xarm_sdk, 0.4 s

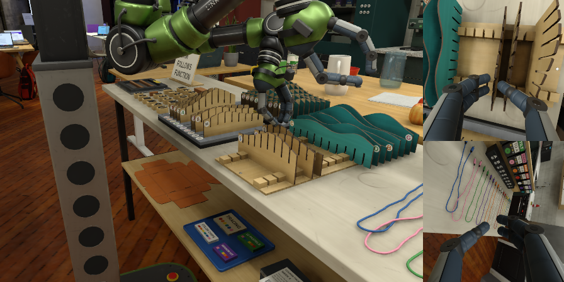R 336 -489 286, 57 -58 -59, 41 -42 81, 12, tips 0 -15 145, 12 14 147, -12 14 147. L 393 -181 108, 21 -22 -95, -97 -17 -17, 12, tips 0 15 145, 12 -14 146, -12 -14 147. Base. Camera -100 -905 381, 35 86 -36, 92 -38 -1
right.set_servo_cartesian([336.2, -489.4, 285.9, 126.0, -0.1, 44.2])
right.set_gripper_position(80)
right.move_thumb(0.0, -15.3, 145.5)
right.move_index(11.5, 13.7, 146.6)
right.move_middle(-11.5, 13.7, 146.6)
left.set_servo_cartesian([392.8, -180.7, 108.1, -169.9, -14.2, -82.3])
left.set_gripper_position(80)
left.move_thumb(0.0, 15.3, 145.1)
left.move_index(11.5, -13.7, 146.3)
left.move_middle(-11.5, -13.6, 146.6)
base.move(0.0, 0.0, 0.0)

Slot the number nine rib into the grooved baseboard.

right.set_servo_cartesian([336.1, -489.3, 286.0, 125.9, -0.1, 44.2])
right.set_gripper_position(84)
right.move_thumb(0.0, -15.5, 145.6)
right.move_index(11.5, 14.5, 147.1)
right.move_middle(-11.5, 14.5, 147.1)
left.set_servo_cartesian([392.6, -180.5, 93.5, -170.0, -14.2, -82.5])
left.set_gripper_position(36)
left.move_thumb(0.0, 11.8, 145.1)
left.move_index(11.5, -9.7, 146.3)
left.move_middle(-11.5, -9.1, 146.6)
base.move(-0.1, 0.0, 0.0)
